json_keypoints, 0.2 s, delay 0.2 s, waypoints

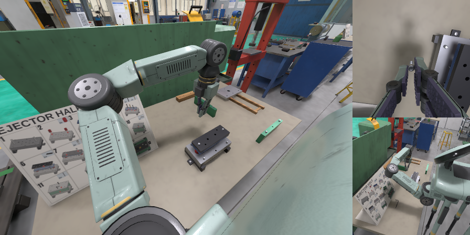R 506 -384 158, 1 0 -100, -99 -13 -1, 9. Base. Camera 225 -48 504, 61 -42 -67, -57 -82 0
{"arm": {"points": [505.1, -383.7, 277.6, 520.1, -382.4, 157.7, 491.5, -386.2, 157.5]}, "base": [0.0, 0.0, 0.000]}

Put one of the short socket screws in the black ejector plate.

{"arm": {"points": [453.2, -386.6, 280.7, 466.3, -386.5, 160.7, 439.8, -386.6, 160.7]}, "base": [0.0, 0.1, 0.000]}
